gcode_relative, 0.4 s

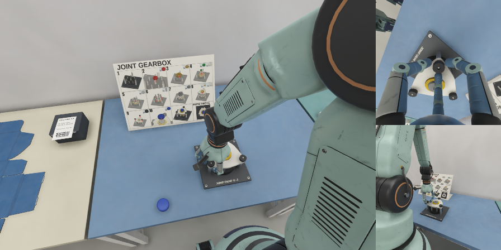R 303 62 100, 0 0 -100, 99 15 0, 32, tips 0 -24 146, 20 12 146, -21 12 147. Base. Camera 43 197 700, 59 -11 -80, -18 -98 0

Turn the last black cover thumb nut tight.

G91 G1 X0.0 Y0.0 Z0.0 A0.2 B0.4 C47.4 S31.7
